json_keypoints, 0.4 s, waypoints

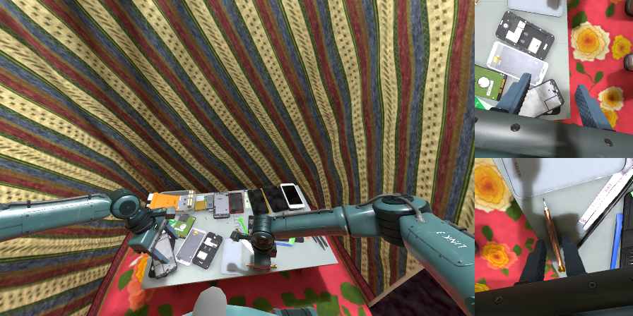R 387 -120 283, -1 -2 -100, 98 -18 -1, 24. L 416 162 399, -9 -33 -94, -97 26 0, 64. Base. Camera 115 -10 955, 79 -9 -61, -12 -99 0
{"right": {"points": [388.3, -117.2, 403.0, 365.6, -116.2, 283.2, 408.6, -124.0, 282.9]}, "left": {"points": [427.2, 201.7, 511.6, 375.9, 172.6, 399.1, 456.6, 150.8, 399.0]}, "base": [0.0, 0.0, 0.000]}

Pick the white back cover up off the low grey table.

{"right": {"points": [395.6, -108.7, 425.4, 366.0, -101.5, 305.5, 422.2, -121.3, 305.3]}, "base": [0.2, 0.0, 0.000]}
